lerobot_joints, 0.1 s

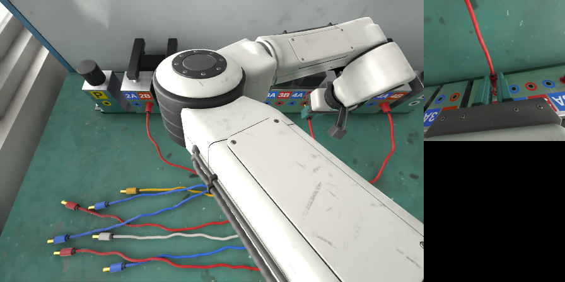R joints -41 78 101 105 -63 -77 -69, 785 -100 83, 24 0 -97, 0 100 0, 15. Torso joints 588. Base. Head 0 67. Camera 500 195 543, 39 0 -92, 0 -100 0
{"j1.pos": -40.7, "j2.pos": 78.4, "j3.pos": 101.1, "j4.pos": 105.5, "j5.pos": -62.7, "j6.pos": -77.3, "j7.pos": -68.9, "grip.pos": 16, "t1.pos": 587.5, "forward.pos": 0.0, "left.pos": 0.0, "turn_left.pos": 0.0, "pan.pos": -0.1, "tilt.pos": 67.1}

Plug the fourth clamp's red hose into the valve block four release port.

{"j1.pos": -40.2, "j2.pos": 78.4, "j3.pos": 100.6, "j4.pos": 103.7, "j5.pos": -63.2, "j6.pos": -77.0, "j7.pos": -67.5, "grip.pos": 0, "t1.pos": 587.5, "forward.pos": 0.0, "left.pos": 0.0, "turn_left.pos": 0.0, "pan.pos": -0.1, "tilt.pos": 67.1}
